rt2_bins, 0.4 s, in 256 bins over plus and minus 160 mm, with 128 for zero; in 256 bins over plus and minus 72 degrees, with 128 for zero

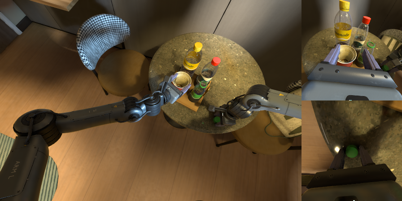R 323 -402 806, 0 0 -100, 96 -26 0, 47. L 502 -205 976, 54 -78 -31, -82 -57 -1, 69. Base. Camera 215 -10 1543, 36 -6 -93, -17 -99 0

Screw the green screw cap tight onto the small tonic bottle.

0 128 128 128 129 128 128 254 128 128 128 128 128 128 67 128 128 128
